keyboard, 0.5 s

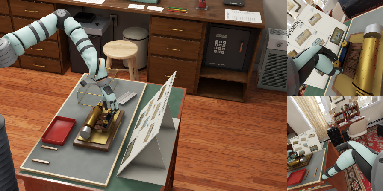R -531 881 825, 50 41 76, 81 11 -58, 81, tips 13 -10 103, 18 89 104, 3 90 105. L -116 992 1261, -1 100 1, -70 -1 72, 28, tips 13 -19 104, 18 -60 105, 4 -59 105. Base. Camera 1894, 2 58 81, 100 -4 0

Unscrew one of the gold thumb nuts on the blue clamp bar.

L> d1 w1 e41 l1 x1
